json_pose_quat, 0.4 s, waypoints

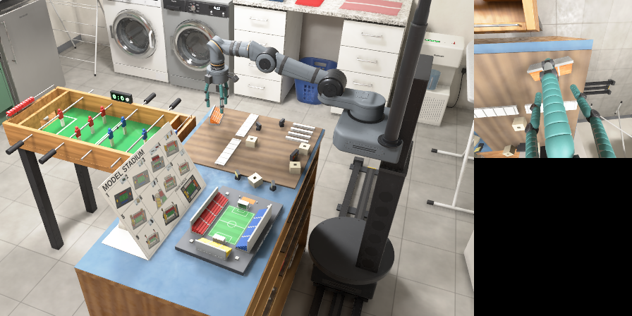R 732 23 83, 0 0 -100, 67 -74 -1, 84. Base. Camera -78 1717 1173, 31 -74 -60, -92 -39 1
{"arm": {"position": [0.732, 0.023, 0.083], "rotation": [0.003, -0.933, -0.359, 0.002], "gripper": 0.084}, "base": [0.000, 0.000, 0.000]}

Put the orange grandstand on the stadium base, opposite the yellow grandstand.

{"arm": {"position": [0.732, 0.024, 0.023], "rotation": [0.003, -0.933, -0.359, -0.003], "gripper": 0.085}}
